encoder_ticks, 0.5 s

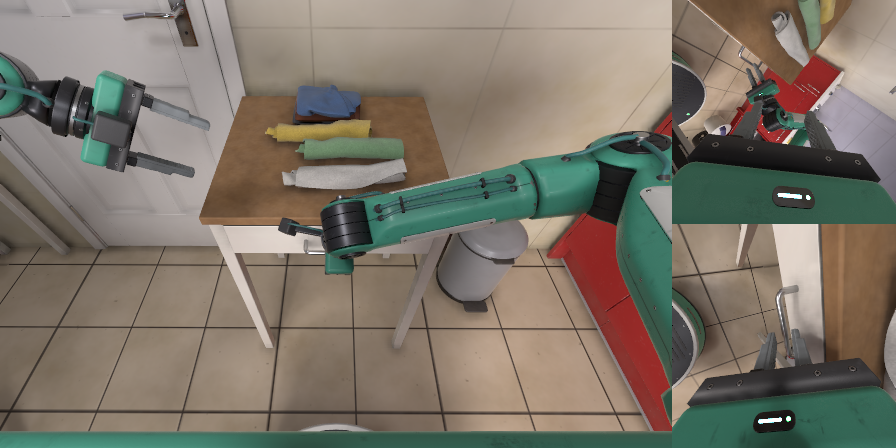R joints 82 21 -105 114 48 -75 11, 524 5 746, 43 10 -90, 90 0 44, 23. L joints 56 66 -41 119 -66 62 -102, 520 208 1011, 20 -81 -56, 45 -43 78, 64. Torso joints 519. Base. Head 0 50. Camera 132 2 1306, 64 0 -77, 0 -100 0
2977,2289,859,3346,2595,1189,2173,23,2686,2800,1583,3400,1300,2756,888,64,519,0,0,2048,2048,2617

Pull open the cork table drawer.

2965,2286,853,3328,2583,1201,2167,23,2686,2800,1583,3400,1300,2756,888,64,519,0,0,2048,2048,2617
